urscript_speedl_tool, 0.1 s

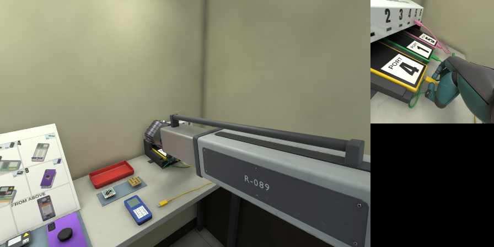R -45 458 731, -12 97 20, 82 -1 58, 0, tips 17 35 104, 19 60 104, 7 33 77, -8 30 70, -17 31 62. Base. Camera 1253, 0 36 93, 100 1 0

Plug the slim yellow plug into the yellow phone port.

speedl(in_tool([0.009, -0.001, 0.002, 0.00, 0.00, 0.00]), a=5)
rq_move(255)
set_thumb([0.000, 0.000, 0.000])
set_index([0.000, 0.000, 0.000])
set_middle([0.000, 0.000, 0.000])
set_ring([0.000, 0.000, 0.000])
set_little([0.000, 0.000, 0.000])
set_base([0.000, 0.000, 0.00])
